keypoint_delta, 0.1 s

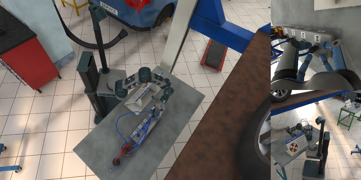R 235 1272 510, -34 83 -44, 92 40 4, 43, tips 0 -31 158, 32 0 158, 0 31 158, -31 0 157. Base. Camera 1363, 4 86 52, 100 -4 0

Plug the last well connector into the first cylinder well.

R500500500506503501495498501t500506500i494500500m500494500r505500500 B500500500
